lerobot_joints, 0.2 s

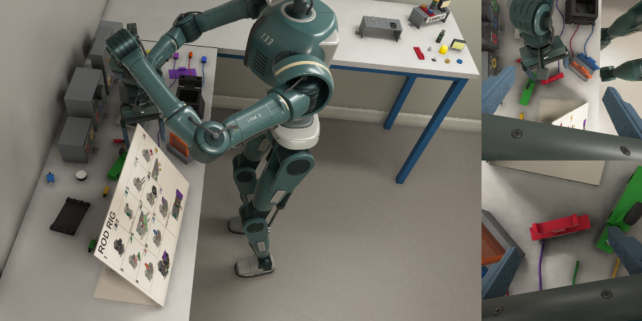R joints 62 8 -76 69 -98 69 -50, 479 84 66, -11 46 -88, 97 23 0, 105. L joints 88 36 -62 86 -70 102 127, 471 122 362, -15 -43 -89, -94 33 0, 106. Torso joints 495. Base. Camera 401 1108 1226, -15 -62 -77, -99 12 10
{"right_j1.pos": 61.9, "right_j2.pos": 8.5, "right_j3.pos": -76.0, "right_j4.pos": 69.0, "right_j5.pos": -98.0, "right_j6.pos": 69.0, "right_j7.pos": -49.9, "right_grip.pos": 96, "left_j1.pos": 88.2, "left_j2.pos": 36.4, "left_j3.pos": -61.6, "left_j4.pos": 86.2, "left_j5.pos": -69.7, "left_j6.pos": 101.9, "left_j7.pos": 127.3, "left_grip.pos": 96, "t1.pos": 494.6, "forward.pos": 0.0, "left.pos": 0.0, "turn_left.pos": 0.0}

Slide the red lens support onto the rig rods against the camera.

{"right_j1.pos": 61.0, "right_j2.pos": 7.0, "right_j3.pos": -76.6, "right_j4.pos": 67.3, "right_j5.pos": -98.6, "right_j6.pos": 67.7, "right_j7.pos": -50.4, "right_grip.pos": 89, "left_j1.pos": 88.2, "left_j2.pos": 36.4, "left_j3.pos": -61.6, "left_j4.pos": 86.2, "left_j5.pos": -69.7, "left_j6.pos": 101.9, "left_j7.pos": 127.3, "left_grip.pos": 96, "t1.pos": 494.5, "forward.pos": 0.1, "left.pos": 0.1, "turn_left.pos": 0.0}
